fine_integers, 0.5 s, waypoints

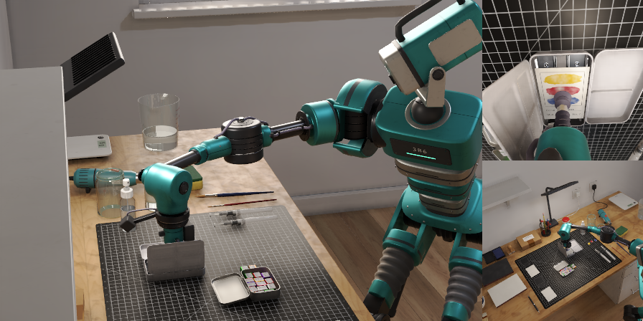R 622 -339 17, 0 0 -100, -55 -84 0, 40. Camera 1736 526 823, -78 -49 -38, -53 85 0
62186,-33883,1708,-30080,9004,55,4000

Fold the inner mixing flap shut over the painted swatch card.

61222,-32382,8402,-30183,9171,-343,4000
